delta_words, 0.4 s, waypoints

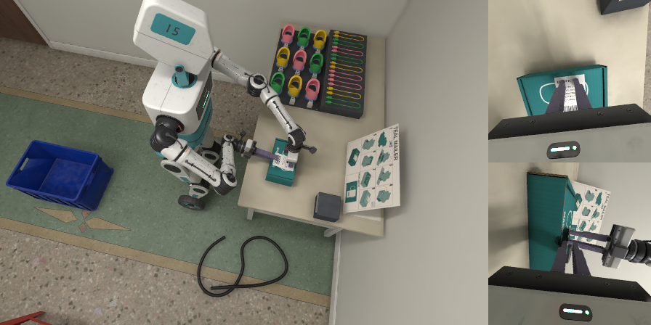R 187 1283 612, 95 17 -27, 17 -98 -4, 14. L 274 1291 590, 9 100 -2, -25 0 -97, 22. Base. Camera 2159, 2 91 42, 100 -2 0

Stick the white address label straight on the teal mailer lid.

R left 41 up 7 near 14 tipaway 0 L right 1 down 4 away 1 tipaway 0 B500500500
